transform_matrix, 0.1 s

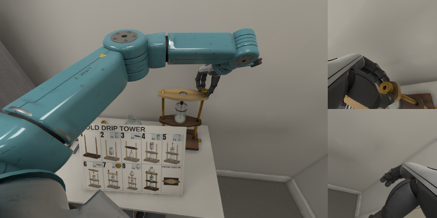R 612 -492 395, 0 0 -100, 100 -1 0, 86, tips 15 -4 124, 24 97 126, 6 97 125. L 610 152 342, 0 0 -100, -53 -85 0, 23, tips 14 -27 125, 24 -65 126, 7 -65 125. Base. Head 33 42. Camera 139 43 652, 62 40 -67, 54 -84 0
right matrix: 0.006 1.000 -0.002 0.612 1.000 -0.006 0.000 -0.492 0.000 -0.002 -1.000 0.395; gripper: 0.086; thumb: 0.015 -0.004 0.124; index: 0.024 0.097 0.126; middle: 0.006 0.097 0.125
left matrix: 0.846 -0.533 -0.001 0.610 -0.533 -0.846 0.002 0.152 -0.002 -0.002 -1.000 0.342; gripper: 0.023; thumb: 0.014 -0.027 0.125; index: 0.024 -0.065 0.126; middle: 0.007 -0.065 0.125
base: 0.000 0.000 0.000
head: 0.574 0.733

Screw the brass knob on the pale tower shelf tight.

right matrix: 0.005 1.000 0.000 0.611 1.000 -0.005 -0.001 -0.490 -0.001 0.000 -1.000 0.397; index: 0.024 0.098 0.125
left matrix: 0.527 -0.850 0.000 0.608 -0.850 -0.527 0.003 0.154 -0.002 -0.002 -1.000 0.343; gripper: 0.007; thumb: 0.016 -0.034 0.122; index: 0.023 -0.062 0.124; middle: 0.006 -0.064 0.124
head: 0.572 0.733
